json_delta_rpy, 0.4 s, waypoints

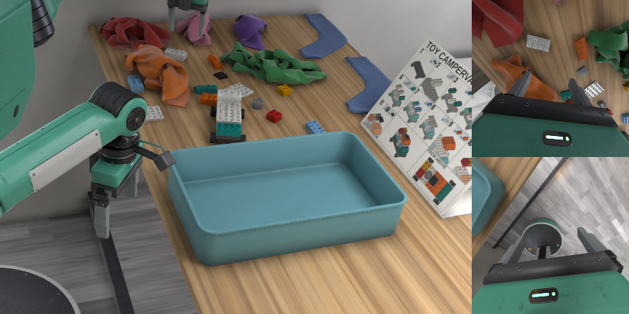R 505 -204 227, 0 0 -100, 0 -100 0, 110. L 303 753 128, 1 -1 -100, 100 6 1, 80. Base. Camera 891 -1080 1025, -17 80 -57, 96 27 10

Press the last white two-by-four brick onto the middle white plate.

{"right": {"position": {"x": -0.1, "y": 0.1, "z": -0.2}}, "left": {"position": {"x": -44.0, "y": 48.1, "z": -6.5}, "rotation": {"roll": 0.2, "pitch": 0.5, "yaw": -3.2}}, "base": {"forward": 0.0, "left": 0.1, "turn_left": 0.0}}
